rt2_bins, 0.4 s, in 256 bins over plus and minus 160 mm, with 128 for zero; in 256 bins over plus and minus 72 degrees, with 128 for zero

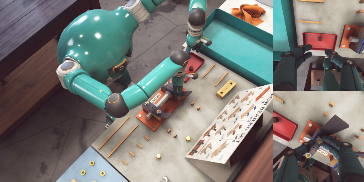R 466 51 106, -1 1 -100, 55 -84 -2, 20, tips 0 -19 145, 12 18 147, -12 19 146. L 420 238 142, -1 0 -100, -2 -100 0, 34, tips 0 26 145, 12 -25 146, -12 -25 147. Base. Camera 816 -483 1209, -39 32 -86, 76 64 -11

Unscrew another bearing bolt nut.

0 129 128 128 127 129 37 215 128 128 128 128 128 128 128 128 129 128 128 128 128 128 128 187 128 128 128 128 128 128 128 128 128 128 128 128
